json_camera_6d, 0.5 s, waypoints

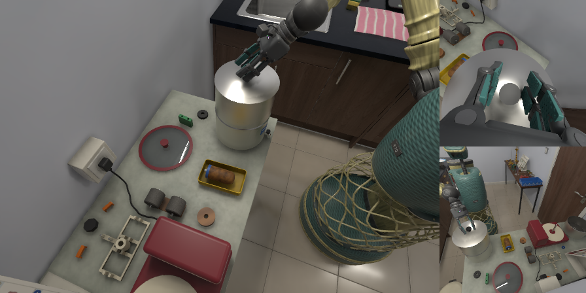R 79 -252 719, -67 41 61, -4 -85 53, 46. Camera 805, 0 -53 -85
{"arm": {"position": [0.079, -0.252, 0.719], "rotation": [-0.740, -0.332, -0.585, -0.039, -0.847, 0.530], "gripper": 0.046}}

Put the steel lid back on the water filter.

{"arm": {"position": [0.111, -0.301, 0.643], "rotation": [-0.740, -0.332, -0.585, -0.039, -0.847, 0.530], "gripper": 0.112}}
